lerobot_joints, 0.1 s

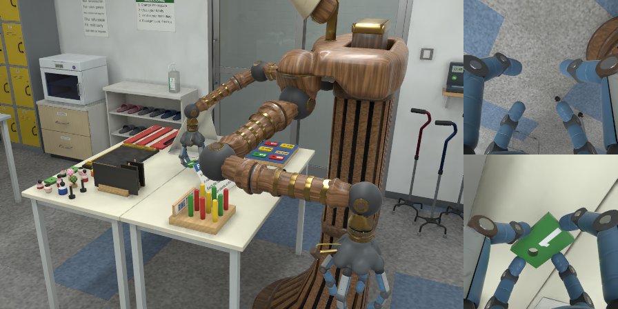R joints 34 86 -118 78 92 -62 65, 765 -236 839, 1 0 -100, 93 -36 1, 51, tips 0 -33 178, 48 0 179, 0 37 178, -49 0 178. L joints 71 80 92 105 -79 -91 -10, -226 737 996, 0 0 -100, 97 -23 0, 80, tips 0 49 179, 49 0 179, 0 -50 179, -50 0 179. Torso joints 385. Base. Camera -312 1719 1755, 37 -85 -37, -92 -40 1
{"right_j1.pos": 34.1, "right_j2.pos": 86.4, "right_j3.pos": -117.9, "right_j4.pos": 77.7, "right_j5.pos": 92.0, "right_j6.pos": -61.8, "right_j7.pos": 65.2, "right_grip.pos": 26, "right_thumb_x.pos": 0.0, "right_thumb_y.pos": -33.3, "right_thumb_z.pos": 178.4, "right_index_x.pos": 48.3, "right_index_y.pos": 0.4, "right_index_z.pos": 178.5, "right_middle_x.pos": -0.1, "right_middle_y.pos": 37.5, "right_middle_z.pos": 178.4, "right_ring_x.pos": -48.5, "right_ring_y.pos": 0.4, "right_ring_z.pos": 178.3, "left_j1.pos": 71.3, "left_j2.pos": 79.7, "left_j3.pos": 92.1, "left_j4.pos": 105.4, "left_j5.pos": -79.3, "left_j6.pos": -90.7, "left_j7.pos": -9.8, "left_grip.pos": 41, "left_thumb_x.pos": 0.0, "left_thumb_y.pos": 49.5, "left_thumb_z.pos": 179.0, "left_index_x.pos": 49.1, "left_index_y.pos": 0.0, "left_index_z.pos": 178.8, "left_middle_x.pos": 0.0, "left_middle_y.pos": -49.7, "left_middle_z.pos": 178.9, "left_ring_x.pos": -49.7, "left_ring_y.pos": 0.0, "left_ring_z.pos": 178.9, "t1.pos": 385.2, "forward.pos": 0.0, "left.pos": 0.0, "turn_left.pos": 0.0}

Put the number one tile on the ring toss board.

{"right_j1.pos": 39.8, "right_j2.pos": 87.3, "right_j3.pos": -118.6, "right_j4.pos": 79.7, "right_j5.pos": 92.9, "right_j6.pos": -61.5, "right_j7.pos": 49.8, "right_grip.pos": 19, "right_thumb_x.pos": 0.0, "right_thumb_y.pos": -25.9, "right_thumb_z.pos": 175.7, "right_index_x.pos": 36.7, "right_index_y.pos": 0.1, "right_index_z.pos": 175.1, "right_middle_x.pos": 0.1, "right_middle_y.pos": 27.2, "right_middle_z.pos": 174.9, "right_ring_x.pos": -37.8, "right_ring_y.pos": 0.2, "right_ring_z.pos": 175.5, "left_j1.pos": 71.3, "left_j2.pos": 79.7, "left_j3.pos": 92.0, "left_j4.pos": 105.3, "left_j5.pos": -79.4, "left_j6.pos": -90.7, "left_j7.pos": -9.7, "left_grip.pos": 41, "left_thumb_x.pos": 0.0, "left_thumb_y.pos": 49.3, "left_thumb_z.pos": 179.6, "left_index_x.pos": 49.5, "left_index_y.pos": 0.0, "left_index_z.pos": 178.9, "left_middle_x.pos": 0.0, "left_middle_y.pos": -49.4, "left_middle_z.pos": 178.9, "left_ring_x.pos": -49.4, "left_ring_y.pos": 0.0, "left_ring_z.pos": 178.9, "t1.pos": 383.9, "forward.pos": 0.0, "left.pos": 0.1, "turn_left.pos": 0.0}
